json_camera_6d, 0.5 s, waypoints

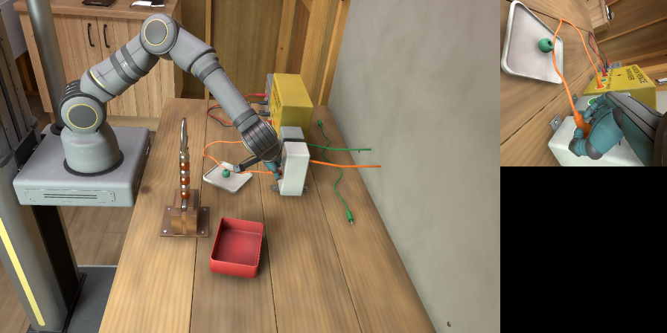R 75 18 1001, 38 73 56, -5 -59 80, 11, tips 14 23 91, 14 56 91, 5 36 62. Base. Camera 644, 8 -81 -58
{"arm": {"position": [0.075, 0.018, 1.001], "rotation": [-0.924, 0.334, 0.187, -0.051, -0.591, 0.805], "gripper": 0.011, "thumb": [0.014, 0.023, 0.091], "index": [0.014, 0.056, 0.091], "middle": [0.005, 0.036, 0.062]}, "base": [0.000, 0.000, 0.000]}

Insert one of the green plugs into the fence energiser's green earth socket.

{"arm": {"position": [0.057, -0.039, 0.963], "rotation": [-0.937, 0.256, 0.239, 0.044, -0.591, 0.806], "gripper": 0.013, "thumb": [0.014, 0.021, 0.091], "index": [0.014, 0.058, 0.091], "middle": [0.005, 0.037, 0.061]}, "base": [0.000, 0.000, 0.000]}
